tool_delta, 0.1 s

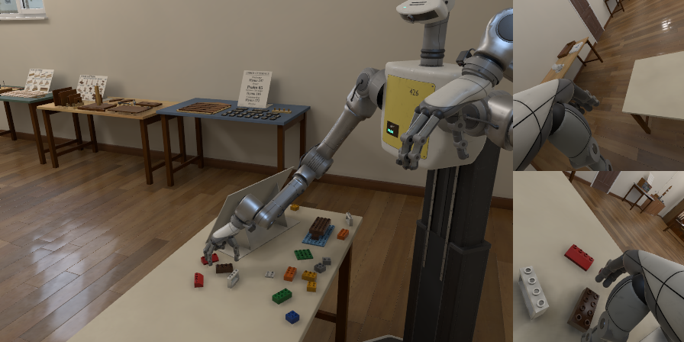R -141 871 1409, 0 100 0, -99 0 -13, 81, tips 11 2 134, 25 99 136, 6 100 136, -11 43 71. L 317 251 748, 0 100 0, 95 0 32, 104, tips 9 10 133, 25 -112 135, 6 -113 135, -11 -113 131. Base. Camera 917, -1 34 94, 100 2 0

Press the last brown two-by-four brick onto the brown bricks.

R500499517500499500482t502510500i500490500m500490500r500500499 L500500500500500500500 B500500500
